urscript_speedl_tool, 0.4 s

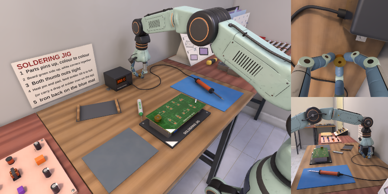R -33 418 848, -6 100 6, -46 -8 89, 21, tips 0 -19 147, 16 9 147, -16 9 147. Base. Camera 1269, -1 56 83, 100 2 0

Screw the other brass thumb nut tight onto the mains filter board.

speedl(in_tool([-0.009, -0.060, -0.137, 0.01, 0.04, -0.54]), a=5)
rq_move(243)
set_thumb([0.000, 0.000, 0.000])
set_index([0.000, 0.000, 0.000])
set_middle([0.000, 0.000, 0.000])
set_base([0.000, 0.000, 0.000])
